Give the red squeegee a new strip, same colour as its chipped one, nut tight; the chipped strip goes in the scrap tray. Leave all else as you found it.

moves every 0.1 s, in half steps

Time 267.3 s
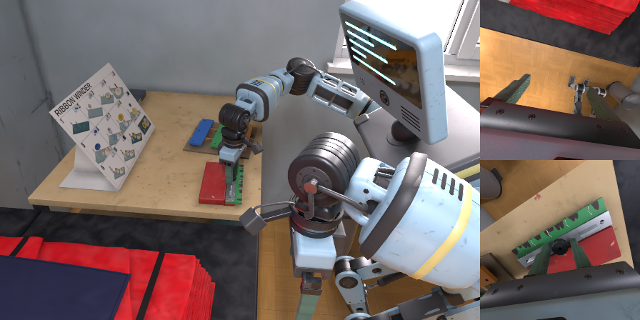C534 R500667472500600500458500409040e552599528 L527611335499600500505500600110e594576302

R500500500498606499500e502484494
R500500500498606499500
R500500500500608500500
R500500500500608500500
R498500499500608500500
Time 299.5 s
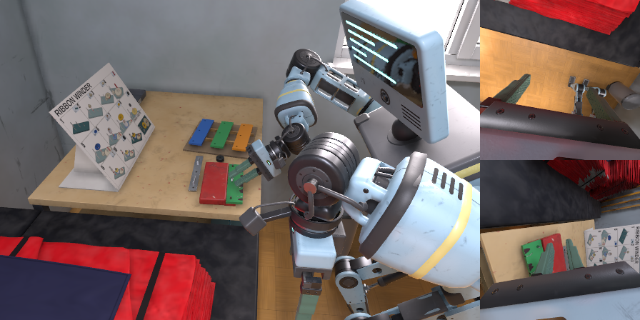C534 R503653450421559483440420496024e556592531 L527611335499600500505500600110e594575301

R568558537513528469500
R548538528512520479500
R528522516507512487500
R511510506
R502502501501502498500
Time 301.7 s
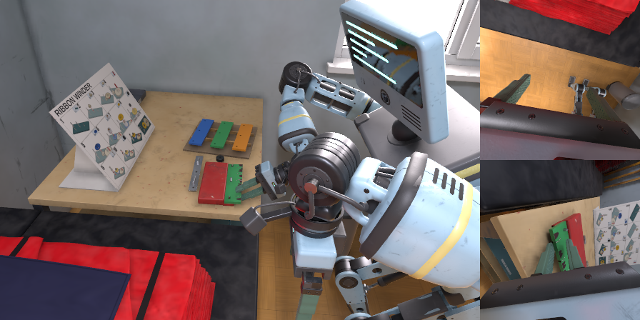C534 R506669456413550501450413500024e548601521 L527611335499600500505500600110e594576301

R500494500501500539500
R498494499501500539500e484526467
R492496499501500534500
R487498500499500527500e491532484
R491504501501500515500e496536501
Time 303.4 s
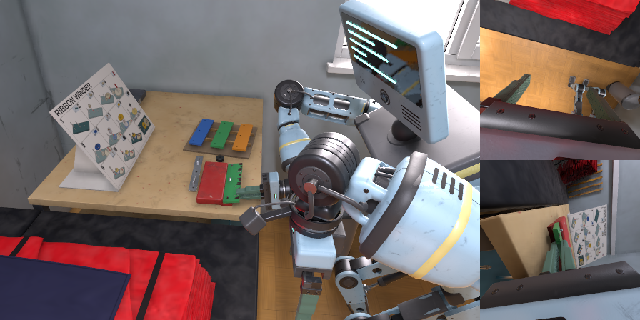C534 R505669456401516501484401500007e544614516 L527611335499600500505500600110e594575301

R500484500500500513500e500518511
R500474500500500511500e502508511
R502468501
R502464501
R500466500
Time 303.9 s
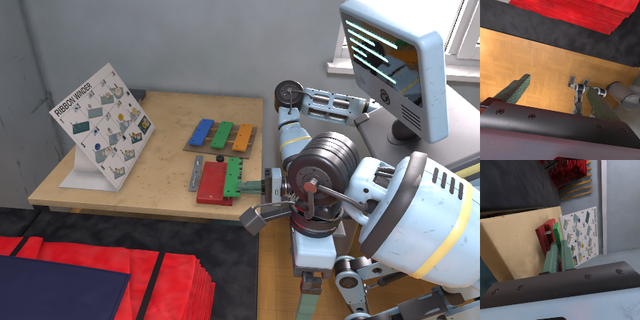C534 R505662456400509501491400500007e545614519 L527611335499600500505500600110e594575301

R498470499
R500482500
hold
hold
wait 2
R494492504
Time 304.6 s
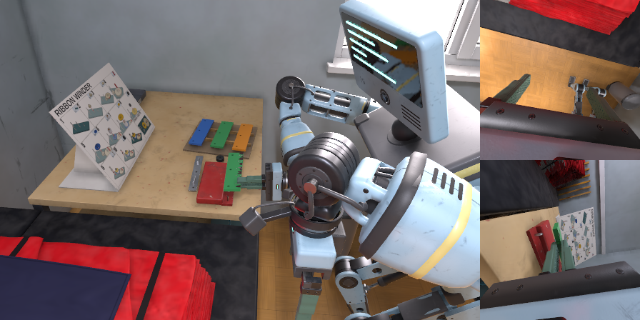C534 R505658456400509501491400500007e546612520 L527611335499600500505500600110e594575301

R487480512
R478464526e517466529
R468450537e526452545 Le500500500
R457432548e540444561
R450424557e550466581
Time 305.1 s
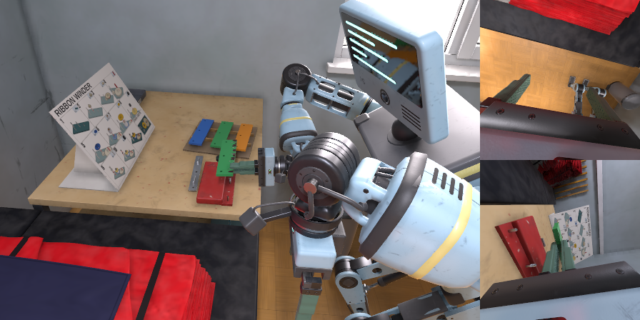C534 R497647463400509501491400500007e551602530 L527611335499600500505500600110e594576301

R453428553e548482574
R463440544e540482555
R475456529e528488535
R483474517e517500525
R493488508e507504511
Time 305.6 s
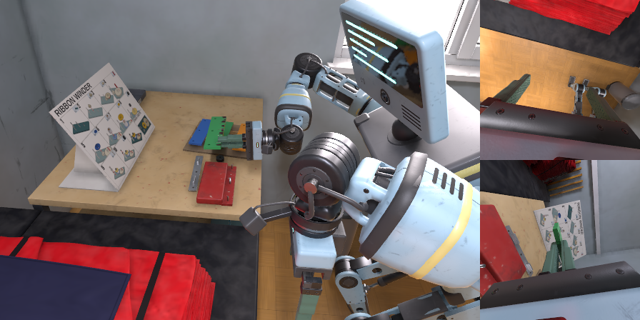C534 R488633474400509501491400500007e561599543 L527611335499600500505500600110e594575301

Re501502503
R500500500
hold
hold
hold
B500499502
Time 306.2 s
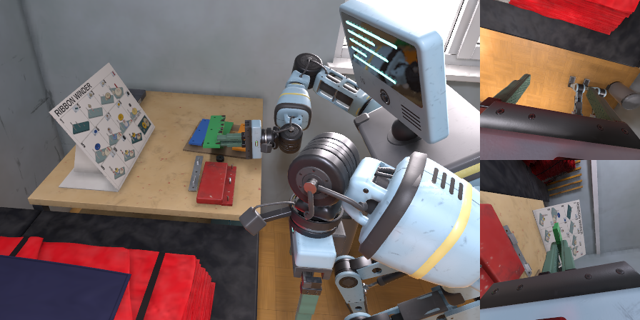C534 R488633474400509501491400500007e561599543 L527611335499600500505500600110e594575301

B502495506
B505491513
B508486521
B511481528
B513477533
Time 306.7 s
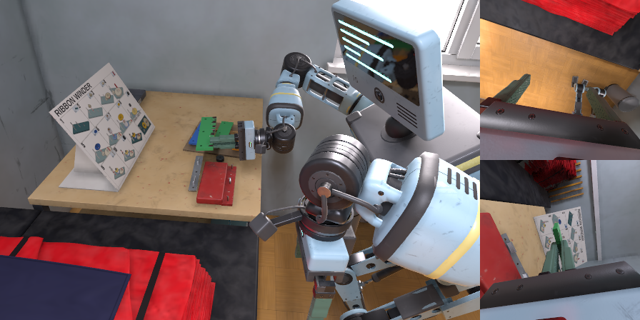C534 R482633470401509494491400499007e552599544 L531611334499600500498500600110e599575305

B516473538
B518470543
B519468548
B520466551
B521465553
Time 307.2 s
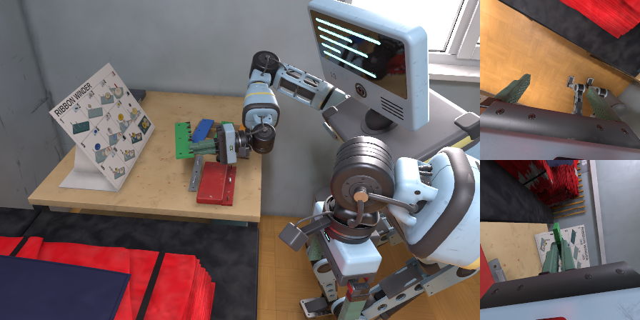C534 R468633458403509477491400498007e524599544 L539611333499600500481500598110e611575315

B522464554
B522464554
B522464553
B521465552
B520467549
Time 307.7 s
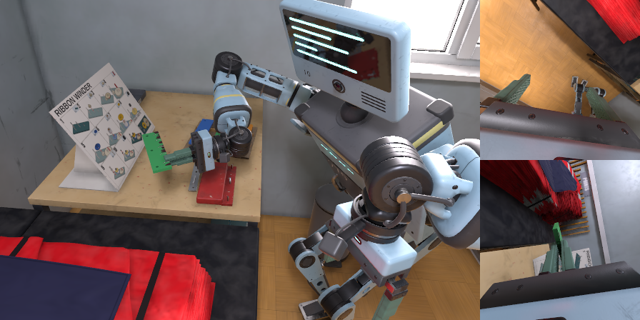C534 R453633442410509458492400496007e492599537 L548611334499600500462500592110e623575330

B518469546
B516472541
B514475536
B512479530
B510484524
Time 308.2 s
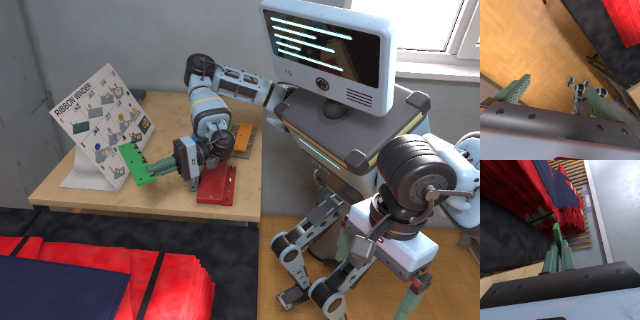C534 R446633430416509446493400495007e470599528 L555611335499600500450500586110e629575343

B507489517
B504493510
hold
hold
hold
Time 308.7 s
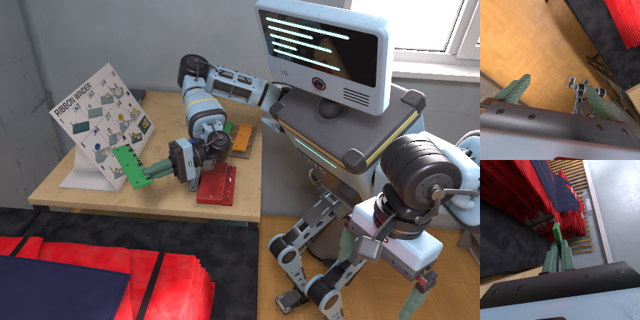C534 R445633427418509444493400495007e465599526 L556611335499600500447500585110e630575346

hold
hold
R499488508498504499500
R498472516494510500500
R499448532489518500500
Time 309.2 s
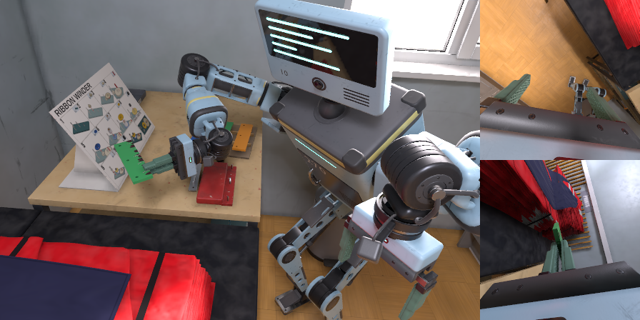C534 R444629430415508448492400498007e465598526 L556611335499600500447500585110e630575346

R496428547485524499500e510470519
R493410568482530498500e508484532
R489402583481532500500e509494541
R483404596481532500500e514486556
R481410601484530498500e513500566
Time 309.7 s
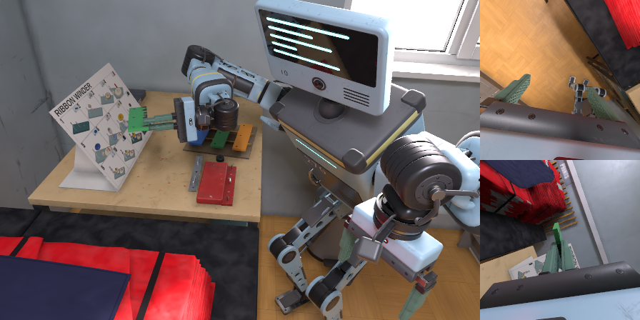C534 R441604451404502472493402517007e468594536 L556611335499600500447500585110e630575346

R478420609485526499500
R472430613490522499500e519524585
R469438616492518499500e525532592
R466448620492518497500e529538587
R465454621493516495500e537536587
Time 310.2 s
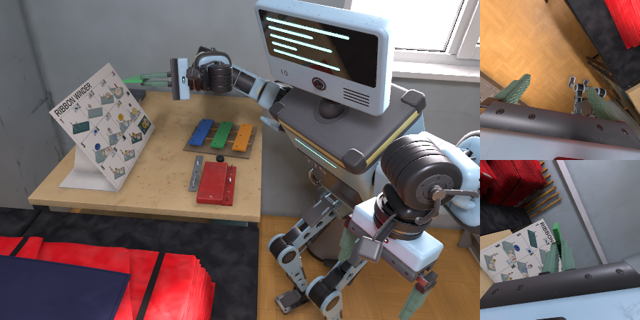C534 R434587482401503490494404527007e474601559 L556611335499600500447500585110e630575346

R463460621495514496500e541542587
R463466623497512497500e548538579
R460472624498512495500e550538573
R458478625498510493500
R456486624499508491500
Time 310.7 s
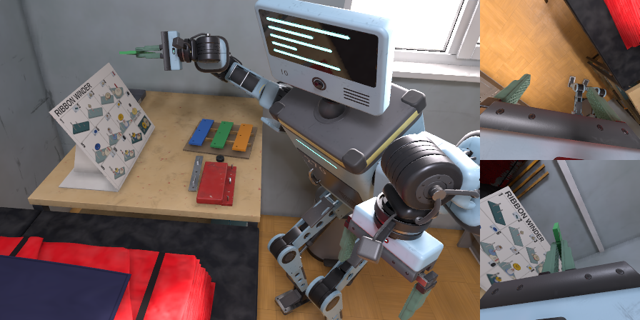C534 R423580515400509501492405530007e487611580 L556611335499600500447500585110e630575346

R456492624499508491500
R455498622500506489500
R453508621502506488500
R451518620502504488500
R448528617503502486500
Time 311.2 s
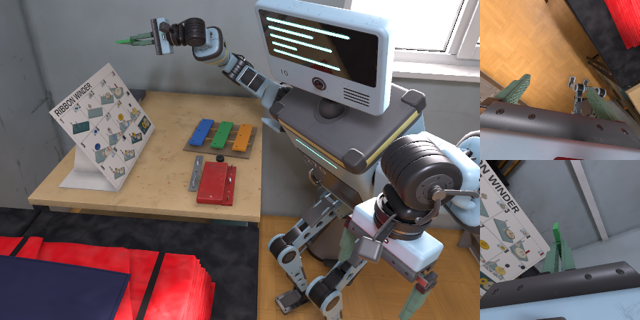C534 R410582548402520506483406530007e501618592 L556611335499600500447500585110e630575346

R447538613503502484500
R447550608504502482500
R445562601507500481500
R444576591507496479500
R446590581508496477500
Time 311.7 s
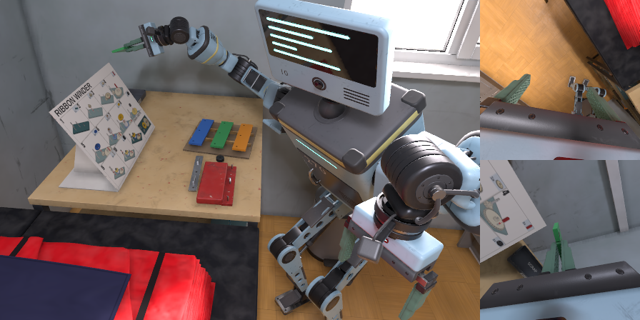C534 R395598576407537506466409525007e507620595 L556611335499600500447500585110e630575346

R448602569509494476500
R448608556509492474500
R450614544509490474500
R453620536511490476500
R455624526511490476500
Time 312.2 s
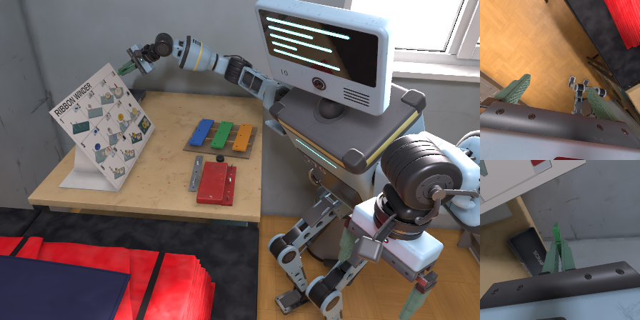C534 R382628590418557503444418514007e502619593 L556611335499600500447500585110e630575346

R459624519509488476500
R464612513508488477500
R471594511509492482500
R478564507507494487500
R488538504505496491500
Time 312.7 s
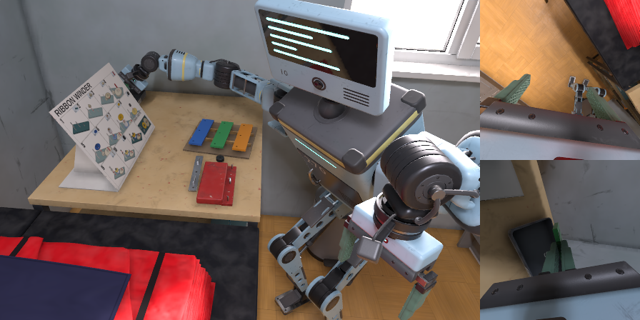C534 R374653594428570500430428504007e491620584 L556611335499600500447500585110e630575346

R496516501
hold
hold
R500500500
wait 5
R501498498
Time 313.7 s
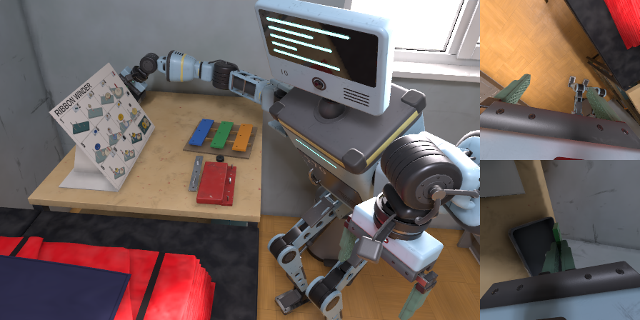C534 R374654594429570500430429503007e489621583 L556611335499600500447500585110e630575346

hold
hold
hold
R499512502
R501524504
R502536507
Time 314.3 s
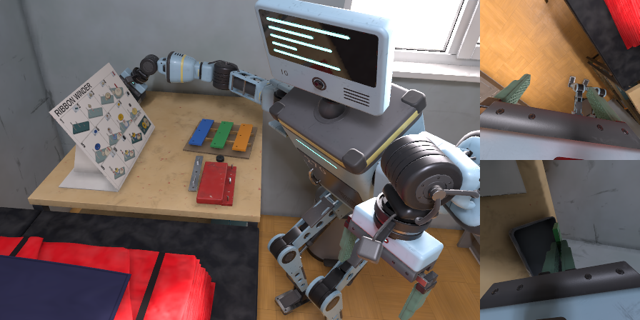C534 R374657594429570500430429503007e489621583 L556611335499600500447500585110e630575346

R502540507
R501536504
R501526503501500498512
R501514503
R500504500500500500500
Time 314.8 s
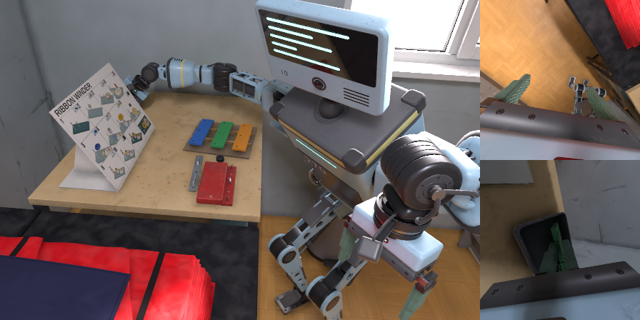C534 R374665595430571500429430503019e489623583 L556611335499600500447500585110e630575346

hold
hold
R506504500499500491500
R511508500499500485500
R514508496499500485500
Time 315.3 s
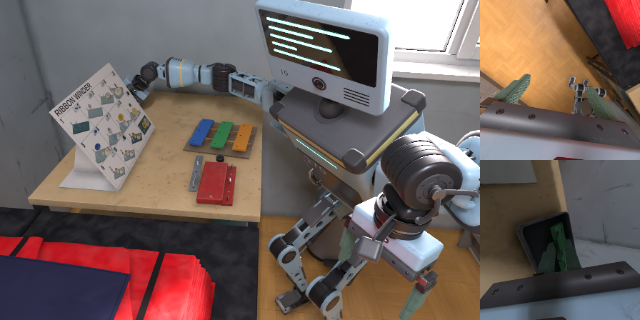C534 R375666595434575500425434504019e488623582 L556611335499600500447500585110e630575346

R515506499498500487500
R515498499499500491500
R513490500
R510488501
R508490501
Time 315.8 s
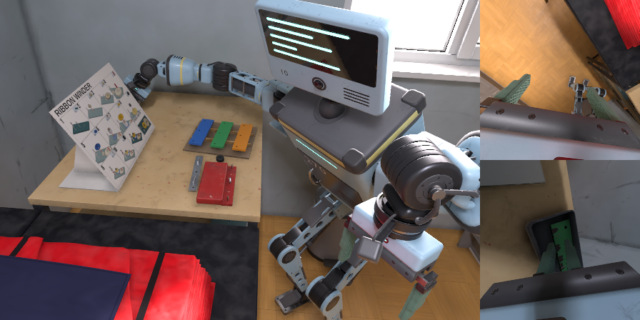C534 R379665595439579500421439504019e489622583 L556611335499600500447500585110e630575346

R504494499
R501498498
hold
hold
R504490501
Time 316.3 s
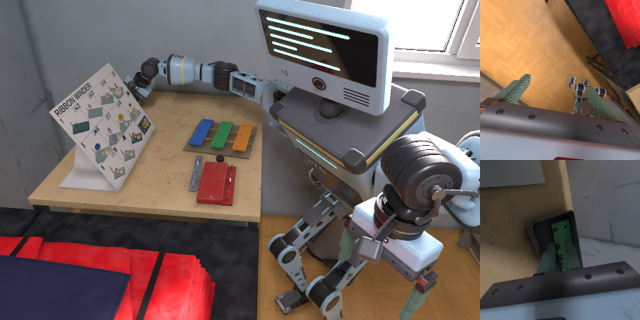C534 R379664594439579500421439504019e490622583 L556611335499600500447500585110e630575346

R510478501
R519458500
R525442494500500500540
R537436475500500500540
R545440452500500500540
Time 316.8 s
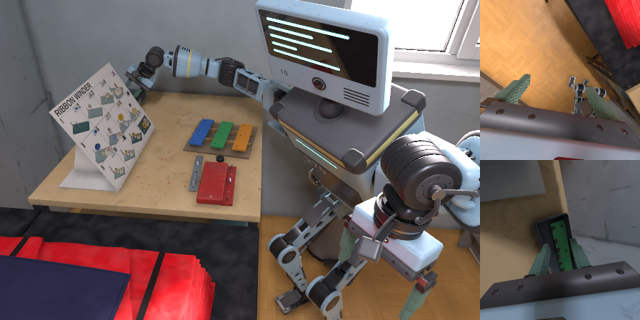C534 R386650591438579500421438504046e495620588 L556611335499600500447500585110e630575346

R544452441500500500533
R537466443
R525480458
R516488474
R508496488
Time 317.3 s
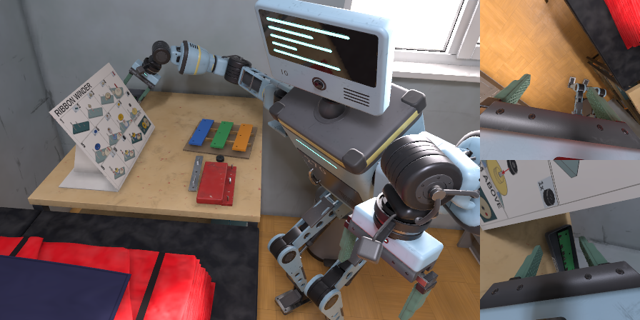C534 R394643580438578500422438504072e502619592 L556611335499600500447500585110e630575346

hold
hold
hold
B498502498
B494508492
B488517485
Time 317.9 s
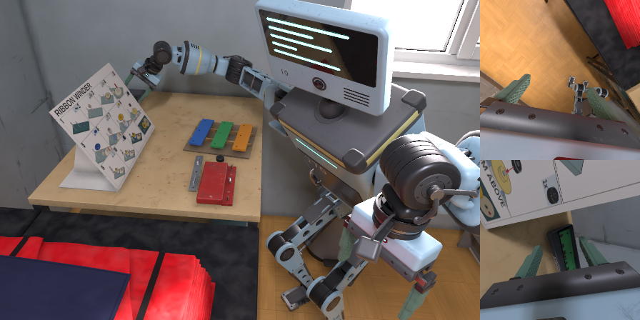C534 R396644581438579500421438505072e505619593 L556611335499600500448500586110e630575345

B482525478
B478529474
B477530472
B479529473
B482524478
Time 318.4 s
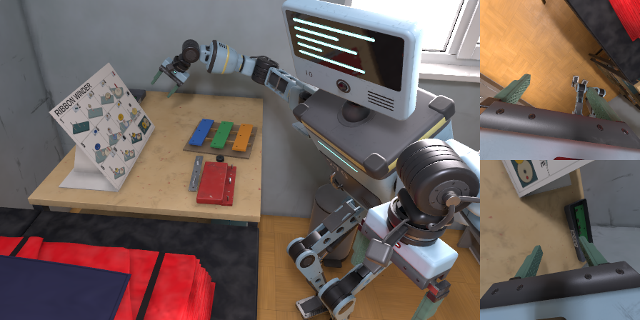C534 R424643592438579506422438512072e533619594 L560611333499600500456500590110e635575336

B488516485
B494507493
B492503493
B480503485
B465507474
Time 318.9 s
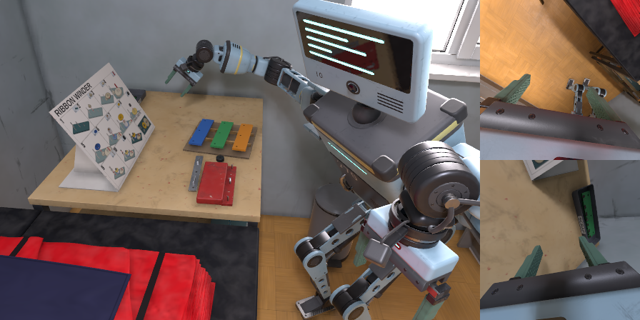C534 R437644599439579509423439516072e547619596 L560612333500600500461500592110e637575333

B454510467
B452511466
B460509471
B474506481
hold
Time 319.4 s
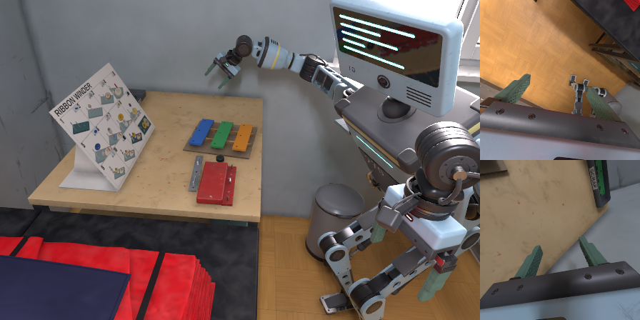C534 R476643622440578516425438524072e583618607 L570611345499600500471500596110e644575336

R492504497
hold
hold
R504498501500500500500
R502498501
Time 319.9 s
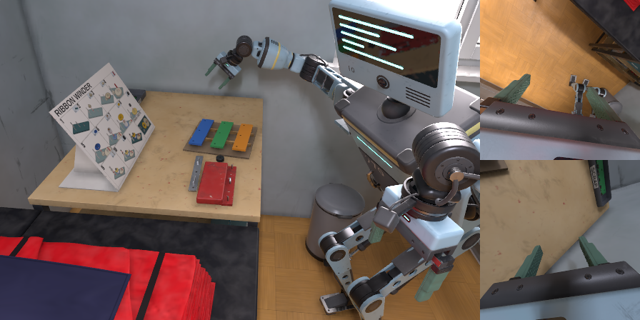C534 R475643622440579516425438524072e582619607 L569611345499600500471500596110e643575336

hold
hold
hold
R503502486499500496500
R507506469499498491500
